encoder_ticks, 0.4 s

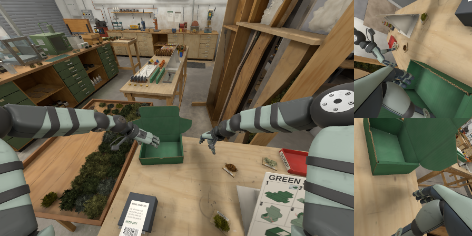R joints 135 18 18 110 11 -7 -39, 496 -161 116, -20 -10 -97, 83 51 -22, 81, tips 12 -10 103, 18 89 104, 4 89 106, -10 90 102. L joints 135 31 19 108 -2 -27 -111, 487 147 150, 27 1 -96, 14 99 5, 75, tips 12 5 104, 18 -83 106, 4 -82 105, -11 -82 102. Torso joints 806. Base. Head 0 43. Camera 139 1 664, 73 0 -68, 0 -100 0
3582,2254,2250,3296,2170,1964,1605,81,12,-10,103,18,89,104,4,89,106,-10,90,102,3588,2397,2269,3277,2026,1742,787,75,12,5,104,18,-83,106,4,-82,105,-11,-82,102,806,0,0,2048,2048,2536

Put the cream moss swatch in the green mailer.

3581,2278,2207,3270,2255,1916,1769,81,12,-11,104,18,89,105,4,90,106,-10,90,102,3567,2290,2348,3309,2022,1728,831,81,12,10,103,18,-89,104,4,-89,105,-11,-90,102,806,0,0,2048,2049,2536
